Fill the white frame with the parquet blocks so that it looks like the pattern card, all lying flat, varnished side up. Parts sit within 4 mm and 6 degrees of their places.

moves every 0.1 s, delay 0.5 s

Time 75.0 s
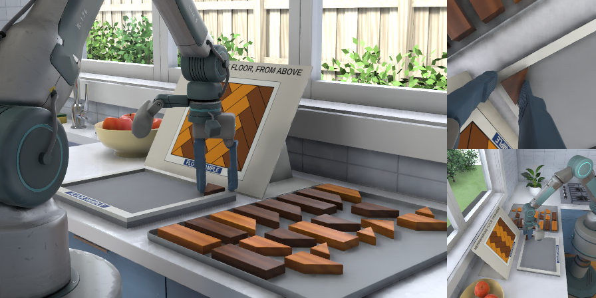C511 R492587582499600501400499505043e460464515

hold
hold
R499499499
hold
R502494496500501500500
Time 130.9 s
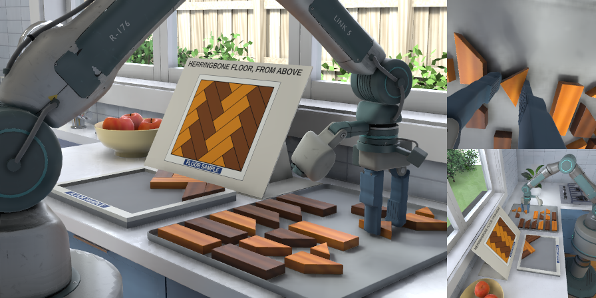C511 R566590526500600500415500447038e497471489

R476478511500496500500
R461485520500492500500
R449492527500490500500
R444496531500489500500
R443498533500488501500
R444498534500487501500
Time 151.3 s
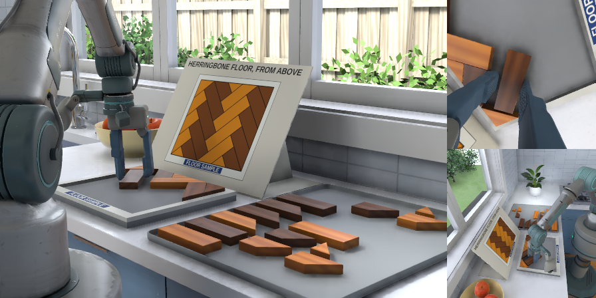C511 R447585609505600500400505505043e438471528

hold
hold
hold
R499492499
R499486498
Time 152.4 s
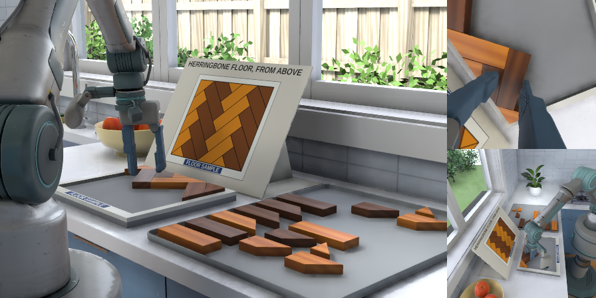C511 R453583610505600500400505505043e440471528

R537498446500526500500
R536498446501528500500
R536498446501530500500
R536498446500531500500
R536499446500532500500
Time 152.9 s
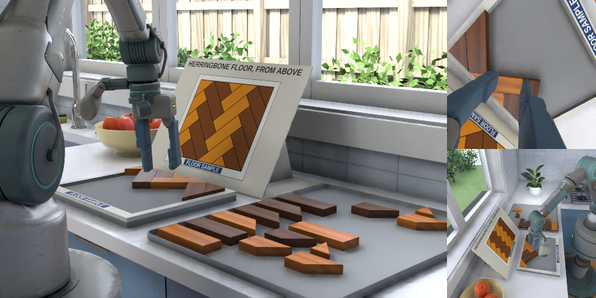C511 R466579590504600501405504531043e446459513

R536499447500533500500
R536498446500535500500
R537498447500535500500
R537499446500535500500
R537499447500535500500
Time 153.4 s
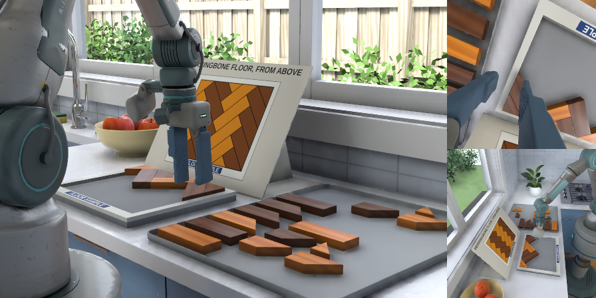C511 R483578566503600501429501570043e452452500

R537499447499536500500
R537498447499535500500
R537499446499534500500
R537499446499533500500
R537499446499531500500
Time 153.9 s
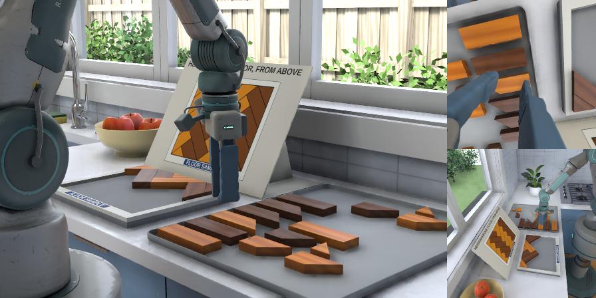C511 R502579539501600501482499598043e458448486

R536500448499529500500
R532503454498524500500
R526506463498517499500
R517509476499510499500
R509510486499505499500
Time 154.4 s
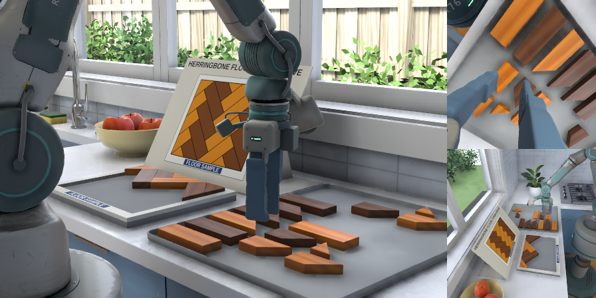C511 R521579512500600501543499590043e464447475

R504507494
R501504498
hold
hold
hold
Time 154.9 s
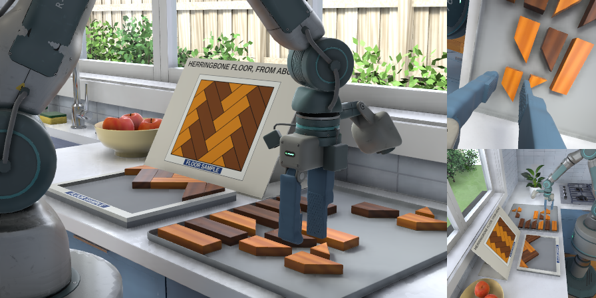C511 R536581491499600501573500568043e473449469

hold
hold
R499499501
R499499502
hold
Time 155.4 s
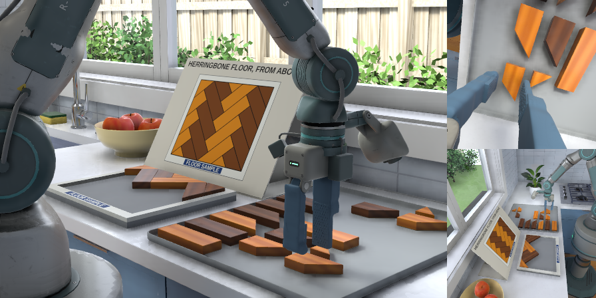C511 R537584489500600500574500567043e475450469

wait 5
R498504499
R498509499500501499500
R498513499
R497513499
R498510499
R498506499
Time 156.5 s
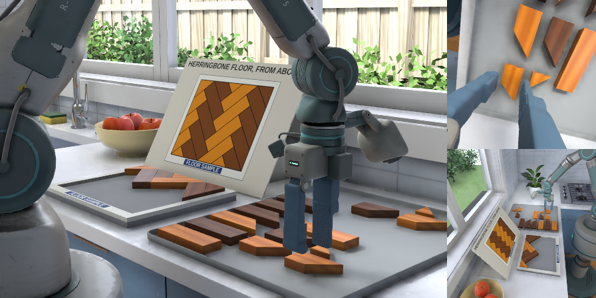C511 R537584489500600500574500567043e475450469

R499502500
hold
hold
hold
hold
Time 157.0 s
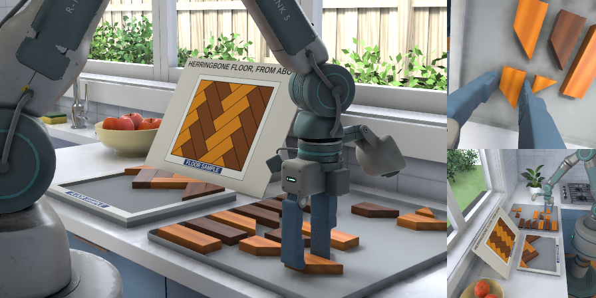C511 R536590489501600500574500567043e479452470

hold
hold
R499499500500500500491
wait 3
R499493500
R499484499
R497476503501499500500
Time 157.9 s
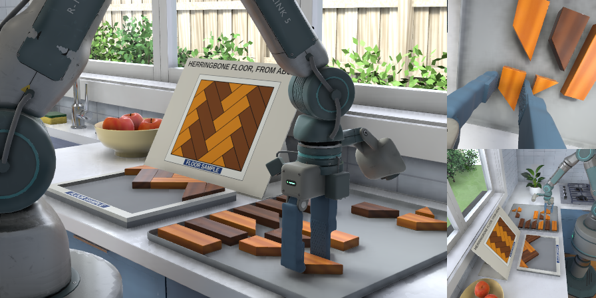C511 R536591489501600500574499567039e479453470

R493473508500496500500
R484477520500487500500
R473485534500475500500
R464492544500464500500
R461496549500457500500
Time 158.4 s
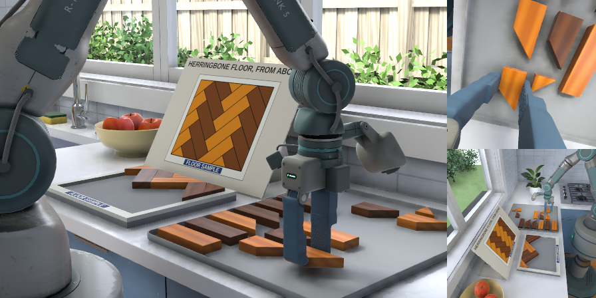C511 R536587489501600500574499567038e477451470

R460499549500453501500
R461499549501451501500
R462499547501449502500
R463499546501448502500
R464500546501447501500
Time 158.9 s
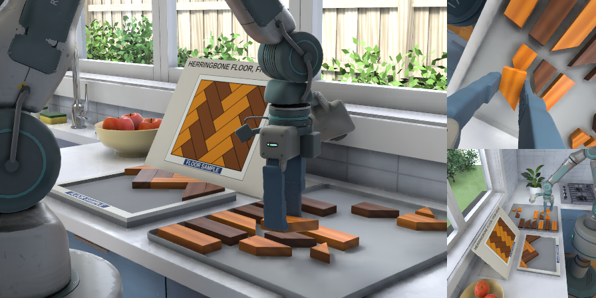C511 R523579507502600500535500594038e464447474

R464499546501447501500
R464499545501447501500
R465499544500448501500
R466500544500448501500
R465499544500448502500
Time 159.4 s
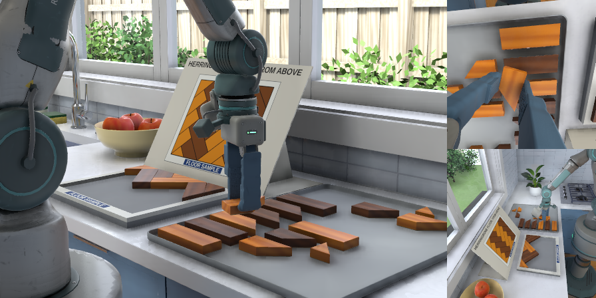C511 R506579529501600499456501590038e459447481

R465499544501448502500
R465499544501449501500
R464500545501451501500
R464499546500452501500
R464499547500453501500
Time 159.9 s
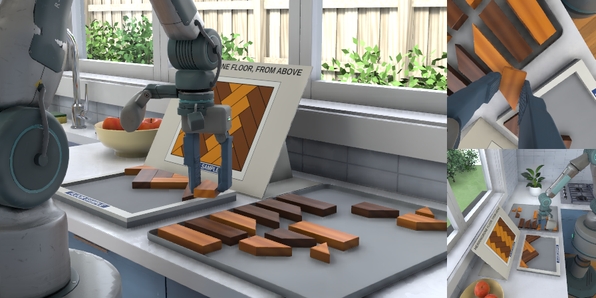C511 R488579552501600499401502517038e453449492

R463499547501455501500
R461500548501458501500
R460499549501461501500
R463500547501467500500
R468501541501475500500
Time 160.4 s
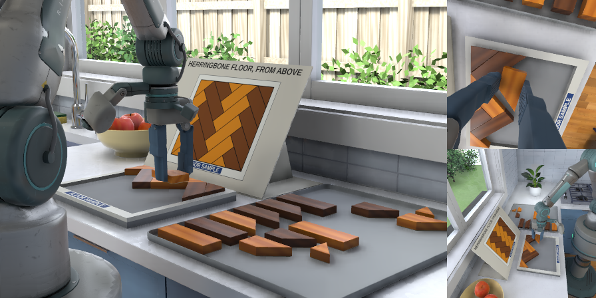C511 R468578578500600499430500428038e447455507

R476503530501484501500
R484505519501492501500
R492505510
R496504504
R499502500501500500500
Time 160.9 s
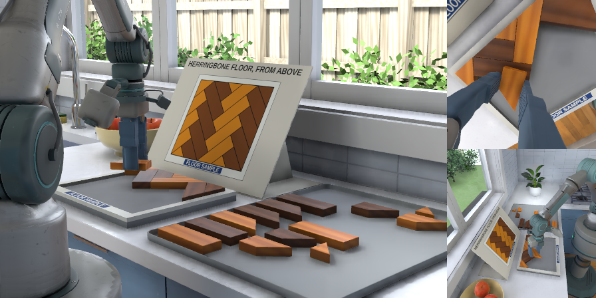C511 R450579601501600499484499401038e440463520

hold
hold
hold
hold
hold
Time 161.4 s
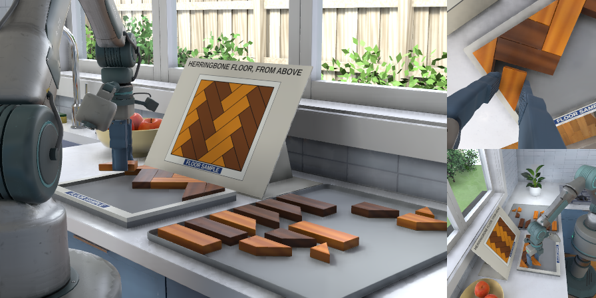C511 R444582609500600500494500400038e437469527

hold
R500498498
hold
R500498498
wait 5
R499501498
R499504497500500499500
R499508497
R499510498
R499509498
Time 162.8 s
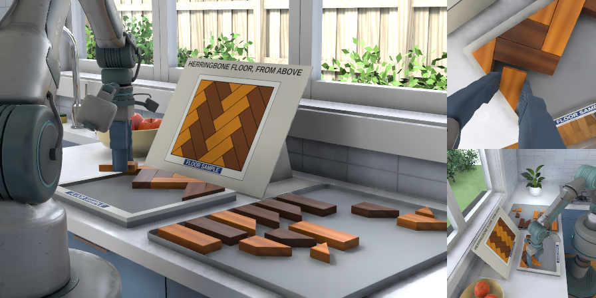C511 R444582608500600500495500400038e437469527

R500506498
hold
hold
hold
hold
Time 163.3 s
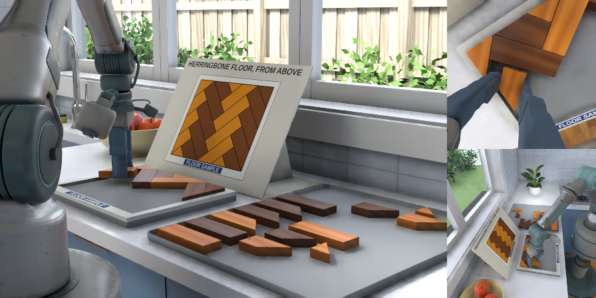C511 R444586608501600500495500400038e437470528

hold
R499499499
hold
hold
hold
R500498499500500500510
R500498499500500500505
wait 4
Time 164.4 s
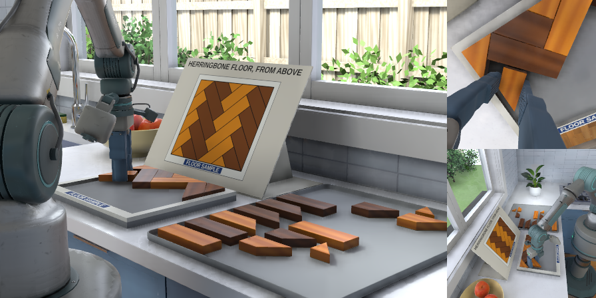C511 R444587608501600500495500400038e437471529

R499497498502500500500
R499494498505500500500
R500493500506500500500
R502495505
R502498509
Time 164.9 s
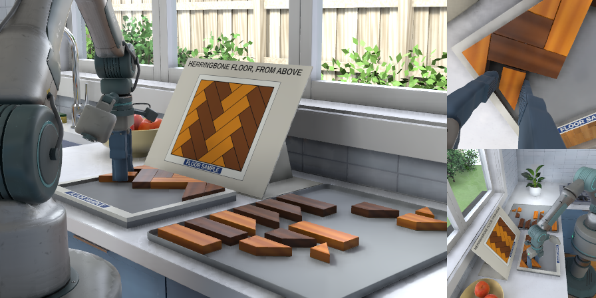C511 R444587608501600500495500400043e437471529

R502500510
R502499509
R502499508
R502499507
R501498505
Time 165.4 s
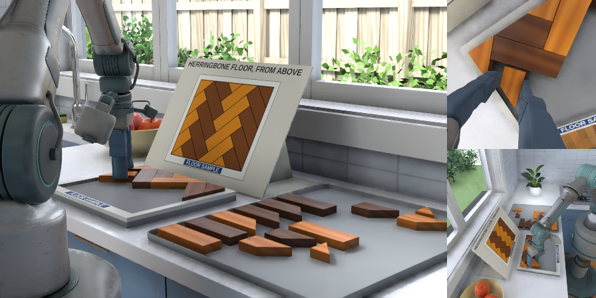C511 R444585609501600506495506400043e437469526

R500498502
hold
hold
hold
R500492498
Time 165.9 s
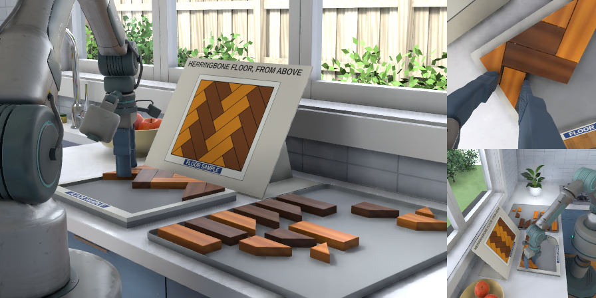C511 R446586614501600505495505400043e438472530

R501486496
R506482490500501500500
R514483482500502500500
R526487471500504500500
R535492461499506500500
R541496454499508500500
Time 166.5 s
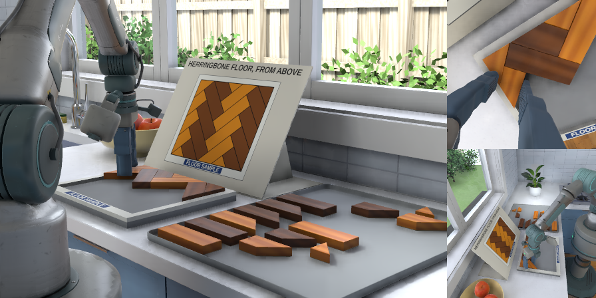C511 R446585615501600506495506400043e438472530

R543498451499509500500
R544498450499509500500
R544498450499509501500
R544499451498509500500
R544499451498509500500
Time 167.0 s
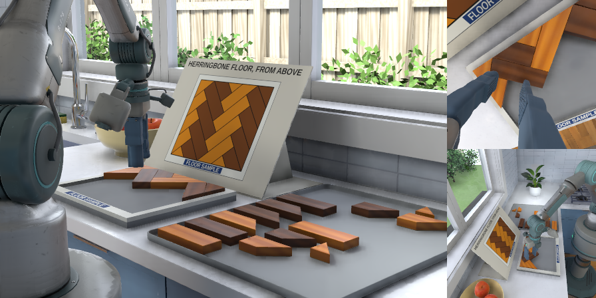C511 R455579604501600506489506401043e442464521

R544499451498510500500
R544498450499511500500
R544498451499511500500
R544498451498511500500
R544499451498512500500
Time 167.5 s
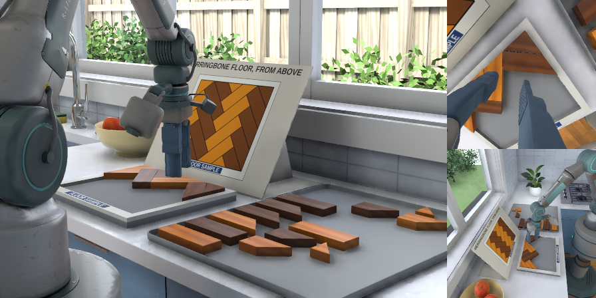C511 R478578579500600505474504404043e451456507

R545499451498513499500
R545499451498513499500
R544499451498513500500
R544499451499513500500
R544500452499513499500
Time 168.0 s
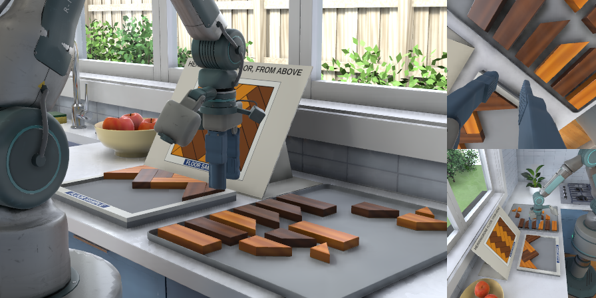C511 R501578555499600503456503410043e460452495

R539502458498512499500
R531505466498510499500
R521508478499506499500
R512509487499504499500
R505508494
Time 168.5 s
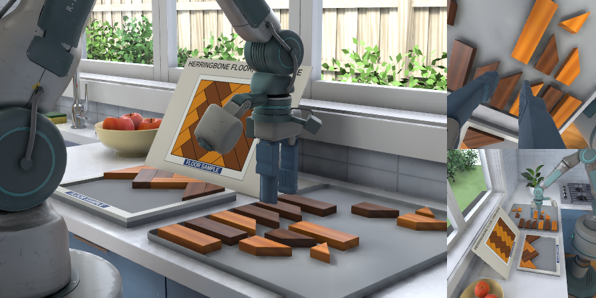C511 R524579530499600502437501422043e469451485

R501504498
R499501499
hold
hold
hold
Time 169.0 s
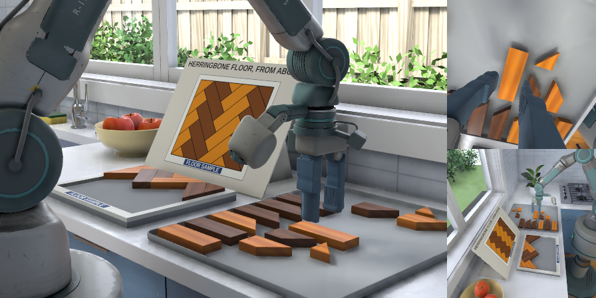C511 R538582514499600501426500433043e478454480

hold
R499499500
R499499501
hold
hold
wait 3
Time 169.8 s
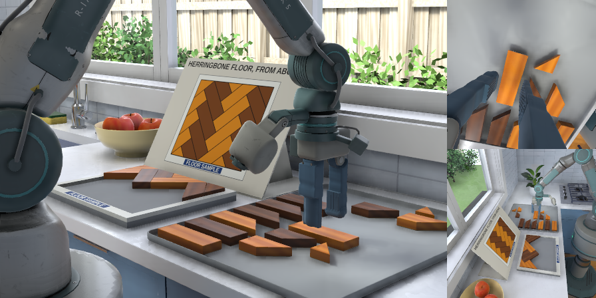C511 R538583514500600500426500433043e478454481

hold
R498505500
R498511500
R499514501
R500512500
R500509500
R500506500
R499503500
hold
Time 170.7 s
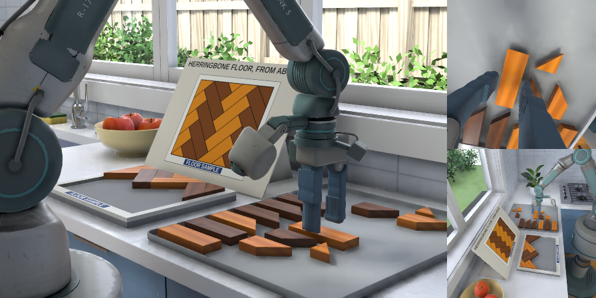C511 R538587515500600500426500433043e479455482

R499499499
hold
hold
hold
hold
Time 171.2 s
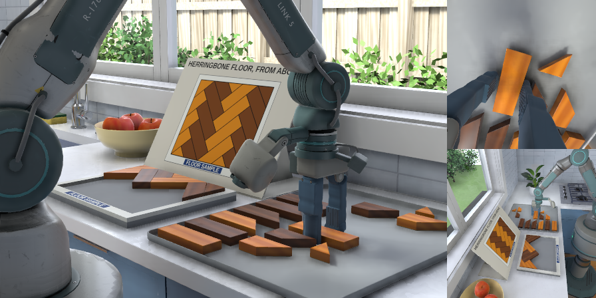C511 R538591515500600500426500433043e482457483

R499499500500500500491
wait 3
R499498499
hold
R499493499
R500484500
R497476502500499500500
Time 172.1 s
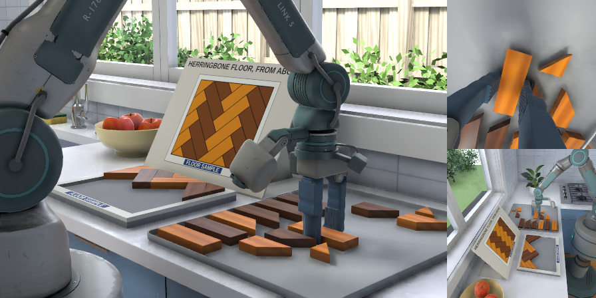C511 R538591515500600500426500433038e482457483

R491473506500498500500
R480477515500494500500
R466484527500490500500
R456492537500487500500
R451496542500485501500
R449498542500484501500
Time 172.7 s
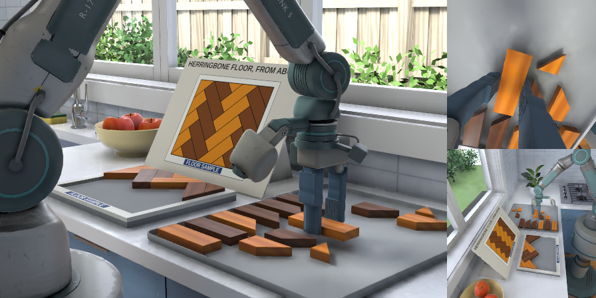C511 R538585515500600500426500433038e479455482

R448498542501484501500
R448499542501484501500
R448499543501484501500
R449499543501484501500
R449499543501483501500
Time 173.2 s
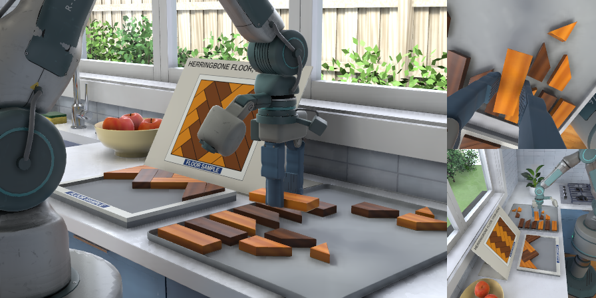C511 R521579530500600499439500421038e467451485

R449499542501484501500
R449499542501484501500
R452500539501486501500
R459502534501488501500
R469504525501492501500
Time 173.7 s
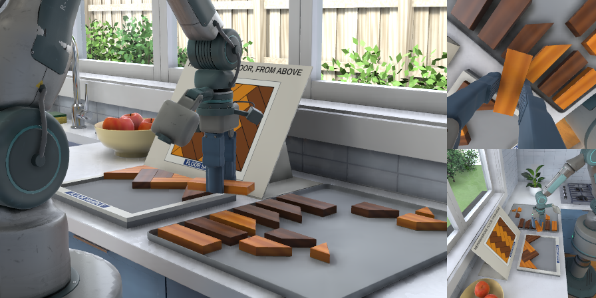C511 R495578552500600499464499407038e456450494

R480505516501494501500
R489505508
R495504503
R498502500501500500500
hold
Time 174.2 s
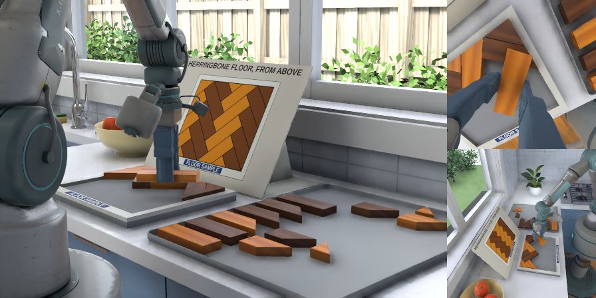C511 R470579572500600499489499401038e448454504

hold
hold
hold
hold
R500498498
